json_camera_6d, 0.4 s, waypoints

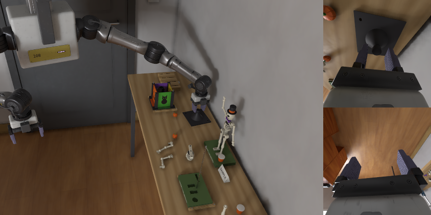R -540 112 1253, -7 78 62, 89 -24 40, 94. L 213 5 1792, -7 78 62, 93 -16 32, 44. Base. Camera 1166, 7 -78 -62
{"right": {"position": [-0.540, 0.112, 1.253], "rotation": [-0.459, -0.575, 0.677, 0.885, -0.236, 0.400], "gripper": 0.094}, "left": {"position": [0.213, 0.005, 1.792], "rotation": [-0.351, -0.600, 0.719, 0.934, -0.164, 0.319], "gripper": 0.044}, "base": [0.000, 0.000, 0.000]}

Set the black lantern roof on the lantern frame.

{"right": {"position": [-0.540, 0.112, 1.253], "rotation": [-0.459, -0.575, 0.677, 0.885, -0.236, 0.400], "gripper": 0.094}, "left": {"position": [0.211, 0.017, 1.801], "rotation": [-0.351, -0.600, 0.719, 0.934, -0.165, 0.318], "gripper": 0.012}, "base": [0.000, 0.000, 0.000]}
